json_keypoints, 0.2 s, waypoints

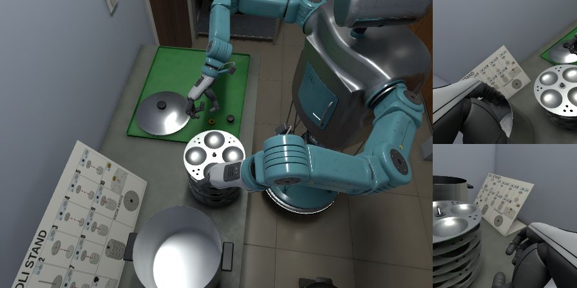R 554 -44 175, -1 55 -84, 100 4 1, 21, tips 17 21 106, 17 73 108, 7 43 74. L 604 301 368, -14 -3 -99, -88 45 11, 96, tips 15 12 123, 21 -106 124, 4 -106 125. Base. Camera 717 536 989, -17 -49 -86, -93 36 -2
{"right": {"points": [555.7, -109.3, 275.5, 533.3, -44.3, 175.0, 574.7, -42.8, 175.3], "thumb": [16.6, 21.5, 106.1], "index": [16.8, 72.6, 108.1], "middle": [6.5, 43.1, 73.9]}, "left": {"points": [620.2, 304.6, 487.0, 552.4, 327.2, 374.5, 655.0, 274.5, 361.9], "thumb": [15.2, 12.0, 123.1], "index": [21.2, -105.6, 124.2], "middle": [4.1, -106.2, 125.3]}, "base": [0.0, 0.0, 0.000]}

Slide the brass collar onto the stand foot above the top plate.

{"right": {"points": [537.8, -154.5, 247.0, 514.9, -90.2, 146.1, 556.4, -88.9, 146.0], "thumb": [17.2, 21.0, 106.6], "middle": [6.6, 43.3, 73.4]}, "left": {"points": [620.2, 304.5, 486.8, 552.4, 327.1, 374.3, 654.9, 274.5, 361.7]}, "base": [0.0, -0.1, 0.000]}
